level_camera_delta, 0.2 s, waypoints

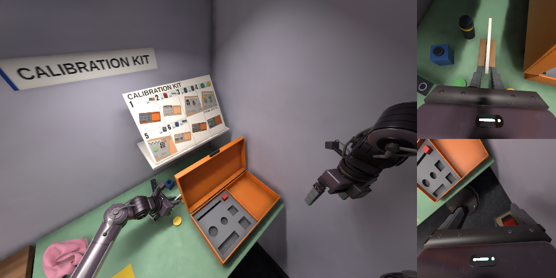R 370 417 222, 0 100 0, 99 0 15, 110. L -169 692 354, 45 73 51, 75 -1 -66, 20. Base. Head -9 39. Camera 740, 0 63 78, 100 0 0

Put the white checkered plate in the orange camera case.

R500500500 L503504503500501500500 B500500500 E497501
